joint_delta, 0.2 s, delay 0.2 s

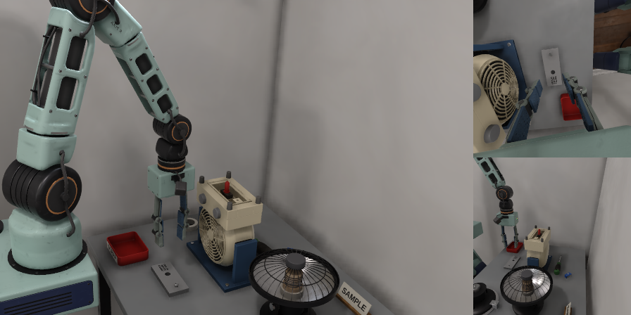R joints -29 12 -13 139 6 29 93, 328 88 139, 1 1 -100, -99 -13 -1, 48. Torso joints 349. Base. Camera -111 -945 841, 47 79 -40, 87 -48 7

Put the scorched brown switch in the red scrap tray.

R506410504370444721280500 B500500500
